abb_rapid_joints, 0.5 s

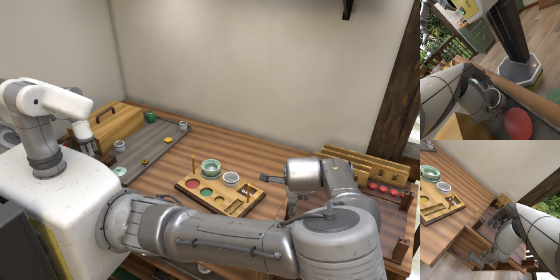R joints 42 121 -56 122 -82 31 -162, 446 -441 176, 0 0 -100, 100 9 0, 70, tips 12 8 134, 25 94 136, 6 94 135, -11 94 131. L joints 63 93 -78 112 134 -70 -98, 433 413 48, -1 -2 -100, 43 90 -2, 67, tips 12 -10 134, 26 -92 135, 7 -93 135, -11 -44 71. Torso joints 643. Base. Camera -247 -572 866, 71 41 -57, 49 -87 -2
T_ROB_R: MoveAbsJ [41.7,121.5,-56.0,122.1,-82.0,31.4,-162.5], vmax, fine, tool0;
T_ROB_R: g_MoveTo 69.7;
T_ROB_R: Set_thumb [11.6,7.9,133.9];
T_ROB_R: Set_index [24.7,94.1,135.7];
T_ROB_R: Set_middle [6.4,93.5,135.3];
T_ROB_R: Set_ring [-11.3,94.2,131.3];
T_ROB_L: MoveAbsJ [63.3,93.4,-78.2,112.2,134.5,-69.6,-98.1], vmax, fine, tool0;
T_ROB_L: g_MoveTo 66.6;
T_ROB_L: Set_thumb [11.9,-9.6,133.8];
T_ROB_L: Set_index [26.1,-92.2,135.2];
T_ROB_L: Set_middle [6.9,-92.5,135.4];
T_ROB_L: Set_ring [-10.6,-43.6,71.2];
Set_torso [643.2];
Set_base [0.0,0.0,0.0];

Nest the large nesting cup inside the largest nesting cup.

T_ROB_R: g_MoveTo 69.8;
T_ROB_R: Set_thumb [11.4,7.4,133.8];
T_ROB_R: Set_middle [6.5,93.4,135.3];
T_ROB_R: Set_ring [-11.3,94.4,131.3];
T_ROB_L: g_MoveTo 49.5;
T_ROB_L: Set_thumb [13.4,-17.5,133.8];
T_ROB_L: Set_index [25.2,-82.0,135.2];
T_ROB_L: Set_middle [6.9,-83.0,135.5];
T_ROB_L: Set_ring [-10.6,-43.6,71.3];
Set_base [-0.2,0.1,0.0];
